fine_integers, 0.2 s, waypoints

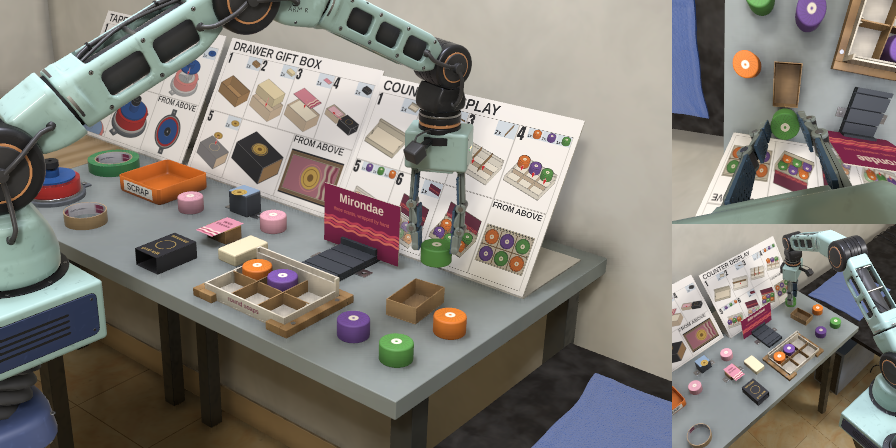R 657 -177 104, 1 -1 -100, -47 88 -1, 48. Base. Camera -462 -1049 739, 66 64 -40, 70 -71 0
65724,-17671,10449,-7598,30372,-171,4756,0,0,0

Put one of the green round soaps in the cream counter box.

61337,-14842,10787,-8154,30348,-146,3747,-21,5,0
